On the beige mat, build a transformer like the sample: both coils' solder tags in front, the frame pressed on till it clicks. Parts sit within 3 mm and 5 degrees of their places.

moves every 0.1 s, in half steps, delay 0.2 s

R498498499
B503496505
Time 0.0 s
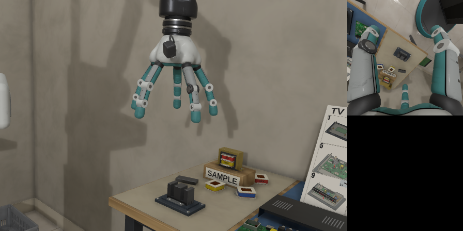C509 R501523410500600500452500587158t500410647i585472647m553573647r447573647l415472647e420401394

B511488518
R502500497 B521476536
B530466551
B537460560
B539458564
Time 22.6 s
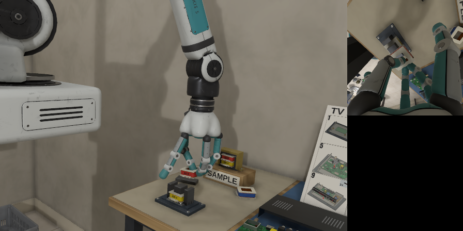C509 R516567433501600500576499435007t500489647i590471645m507509646r494510646l404469643e477414411

hold
hold
R500498500500502500500
R499502502500506500500
R498506499
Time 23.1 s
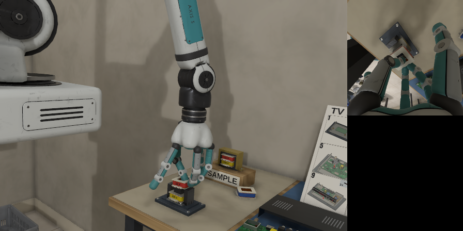C509 R514571432500600499575499434007t500489647i590471645m507509646r494510646l404469643e478415412

R498506499
hold
hold
Rt501514492
hold
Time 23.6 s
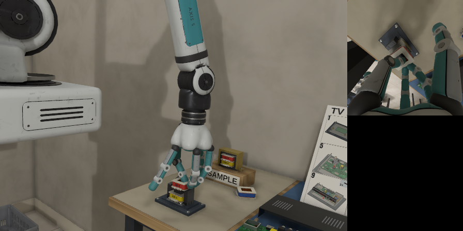C509 R514572433500600499574499432007t500489647i590471645m507509646r494510646l404469643e479416412

R499500497
hold
Rt500507496m497494497r502495498l498500499
Rt500499500m500499500r500499500l499500500
Rm501500500r500501500
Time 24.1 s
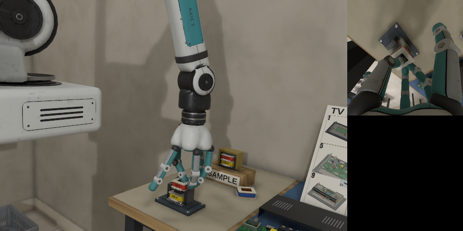C509 R514572433500600499574499432007t500489647i590471645m507509647r493510647l404469643e479416412

Rm501500500
Rt500500499m501501499r499501499
Rt500499499i502500499
Rt500496499i503499499m502503499r497503499l499499499
hold
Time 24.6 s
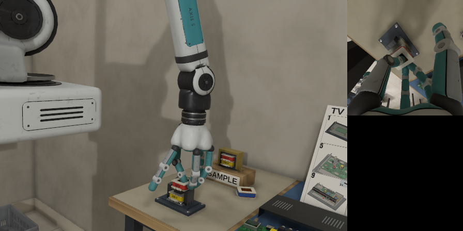C509 R514572433500600499574499432011t500486647i590471645m508511647r493511646l404469642e479416413

Rt500498500i505498497m501502500r498502500l496498497
Ri511496493r500500501l490497493
R498482499500494500500i512496492l489497492
R498454499503486499500i513496491l491498493
R497450501503466499500t500496500i511497491m503504500r497503500l494498495
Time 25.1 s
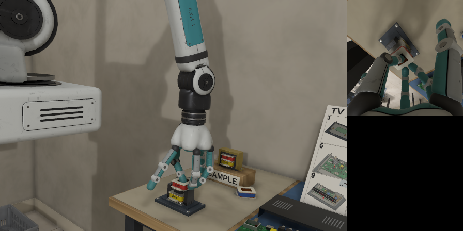C509 R514571433500600499575499434017t500483647i601467639m510513646r491514647l396466637e478415412

R494474501500438500500t500492500i508498493m505506500r495506500l496499496
R494494505500420500500t500490500i505498495m506509500r493509500
R495500507500416500500t500489500i503499497m507510501r493510500l496499496
R495498504500416500500t500489500m507510501r493510500l496499496
R493498503500416500500t500488500m507510500r493510500l493498494
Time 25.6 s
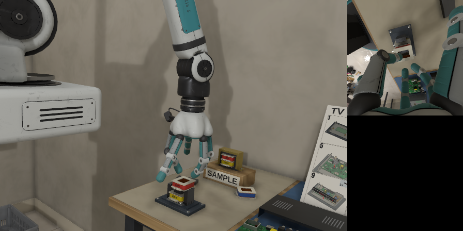C509 R513565434500600500599500484036t500473647i612464630m515521646r485521646l392465634e473411410

R492498504500416500500t500489500m507509500r493510500
R494500505500416500500r495507500l496499496
R495502504500420500500l497499497
R495506504500426500500
R496506502500446500500
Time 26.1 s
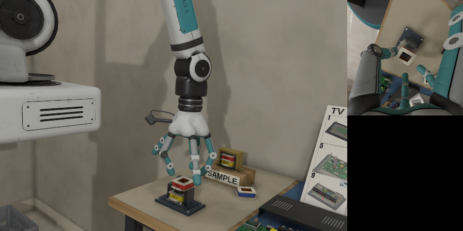C509 R512565436500600500582500558065t500459647i612463629m524532647r476533646l389464631e473411411

R498502499500476500500
hold
R499498497500500500500
hold
R498510499
R498526499
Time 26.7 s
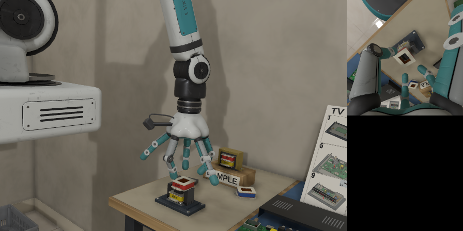C509 R511566436500600500565500576066t500459647i612463629m524533647r476533646l388464630e473412411

R498532499
R499526497
R499514497
hold
hold
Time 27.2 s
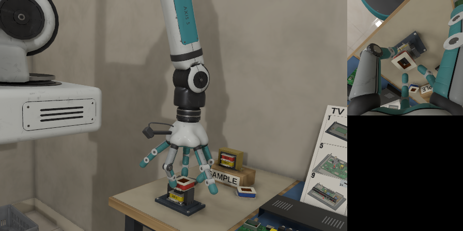C509 R511572436500600500565500576066t500459647i612463629m524533647r476533646l388464630e478416414

Rt500502500m499499500r501499500l499499499
Rt500505500m497496500r503496500
Rt500508500m495493500r505493500
Rt500510500m493491500r506491500
Rt500511500m493490500r507490500
Rt500501499m499499499r500499499
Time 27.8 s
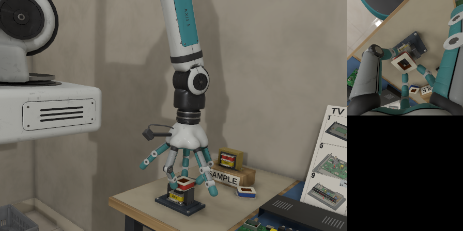C509 R511572436500600500565500576055t500465647i612463629m521529647r479529647l388463629e478416414

Rt500506497i499501502m498496497r502496497l501501501
Rt500511494i496501503m495492495r505493495l504502504
Rt500514494i494502505m494490495r507491496l507502506
Ri494502505r506491496l506502505
Rt500513495i494502505m494490496l506502505
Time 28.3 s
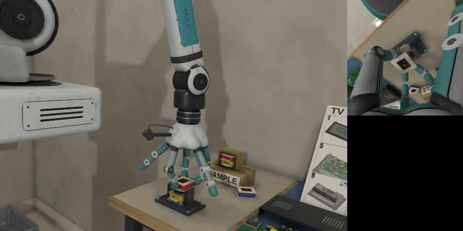C509 R511572436500600500565500576050t500467646i610464631m519527646r481527646l389464631e478416414

Ri494502505r505490497l506502505
Ri494502504l506502505
R498498499i494502504
R492492504i494502504m495490496r504490496
R489488509i493502504
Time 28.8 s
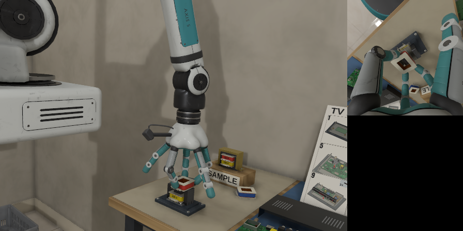C509 R511572436500600500565500576050t500467646i601467638m519527646r481527646l398467639e478416414

R493490507i493502504
Ri493502504
Ri494502503m495489496
hold
hold
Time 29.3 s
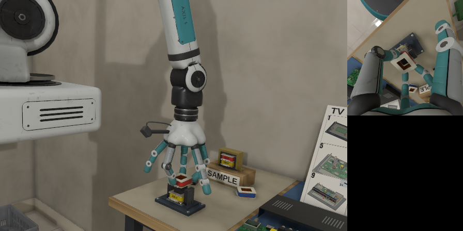C509 R510571438500600500565500576050t500467646i592470644m519527646r481527646l400468640e476415415

hold
R498500499
R498502499
R501508498t500514494m496489496r504490496
R501512498
R499516497
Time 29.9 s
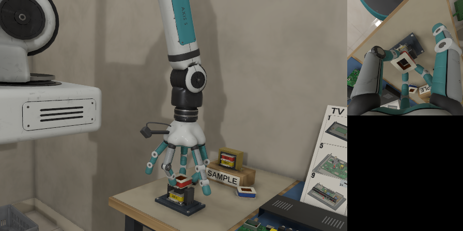C509 R510572438500600500565500576049t500467646i589471645m519526646r481527646l400468640e477415415

R498518499
R498514499
R499510497
R499504497
hold
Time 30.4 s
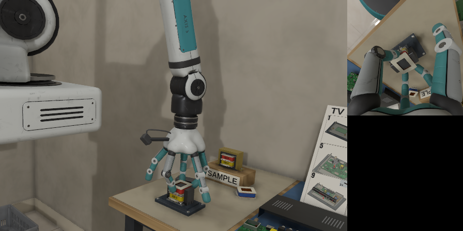C509 R510576438500600500565500576049t500467646i589471645m519526646r481527646l400468640e480418417

hold
R498500499t500507497m498494498r502495498
Rt500499500m500499500r500499500
Rm500501500r500501500
Rm501501500r500501500
R499498497t500499500r499501500
Rm501501500
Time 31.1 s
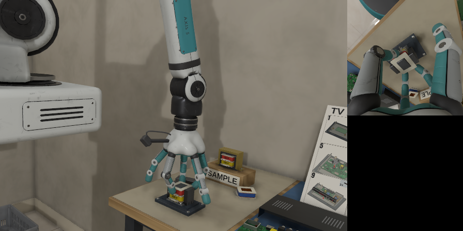C509 R510577438500600500565500576054t500465647i589471645m520528647r480529647l400468640e480419417

Rt500498500m502501500r498501500
hold
Rr499501500
Ri507498497l496499497
R500480500t500503500i524492484m498498500r501498500l487496489
R501444503t500504499i522493485m498497499r502497499l488496490
R503432524501498498500t500501500i516495488m499499500r501499500l490497491
R505452559t500502500m499499500r501499500l496499496
R511484590t500506498i499500501m497496498r503496498l501500501
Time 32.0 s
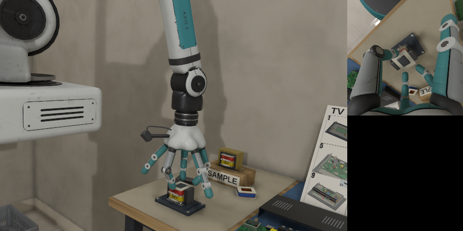C509 R510569439500600500565500576052t500466646i609465633m520527646r480528646l390464632e474413414

R513510604499498502500t500501500i500500499m499499500r500499500l499499499
R513526604m500500501
R513530604m501502501l499500499
R511532593i504499496l499500499
R507536571i504499496
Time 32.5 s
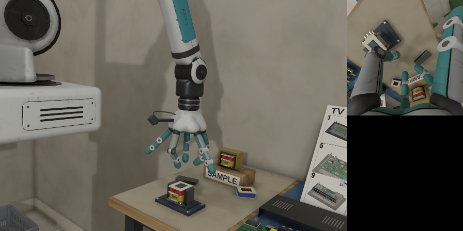C509 R513569464500600499564501577049t500467646i609464632m519526647r481526646l388463630e475421428

R505530542503498499500
R503514517
hold
R499498497
hold
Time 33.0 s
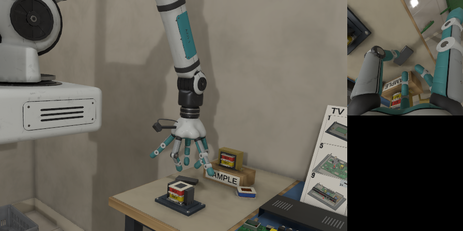C509 R515576478500600500563500578050t500467646i609465633m519527646r480527646l389464631e477428435

hold
hold
R502498497
hold
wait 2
R499528497
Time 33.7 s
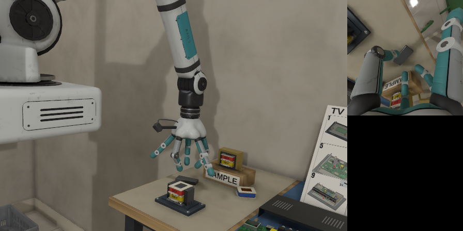C509 R515576478500600500563500578050t500467646i609465633m519527646r480527646l389464631e477428435

R499556497
R499552497
R501528498
hold
R499500497
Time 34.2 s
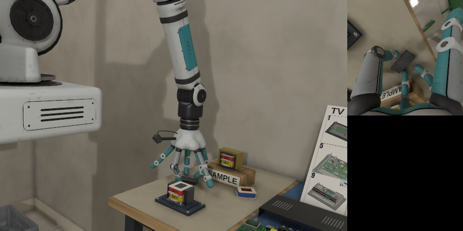C509 R515586478500600500563500578050t500467646i609465633m519527646r480527646l389464631e481435439

hold
Rt500503500m499498500r502498500
Rt500506500m496495500r504495500
Rt500509500m495492500r506493500
Rt500511500m493491500r507491500
Rt500511500m493490500r507491500
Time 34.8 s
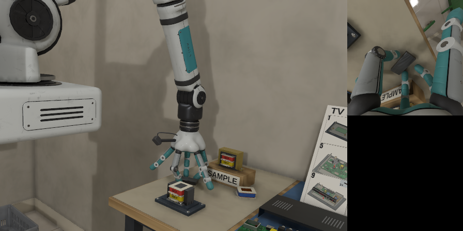C509 R515586478500600500563500578044t500470646i609465633m518525646r482524646l389464631e481435439

Rt500499500m493490500r499500500
Rt500503497i503499497m500499498r502496497l499500499
Rt500507495i500500499m499499497r504493495l502501502
Rt500512494i497501503m499498496r505491495l505502504
Ri495502504r504493496l507502506
